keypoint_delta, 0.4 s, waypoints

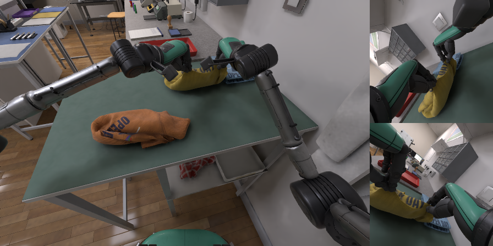R 121 261 502, -5 83 56, -9 -56 82, 0, tips 14 37 125, 20 52 126, 4 52 126, -13 47 122, -27 49 109. L 9 261 467, 36 83 44, -52 56 -64, 0, tips 14 -44 124, 21 -50 125, 1 -51 127, -13 -47 121, -28 -49 109. Base. Head 0 42. Camera 1289, 0 76 65, 100 0 0

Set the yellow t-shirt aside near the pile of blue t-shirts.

R510540469502510482501513484t505534484i499479490m501491495r500500500l500500500 L517540468486510486487514487t505470484i498518492m504512493r500500500 B500500500 E500501
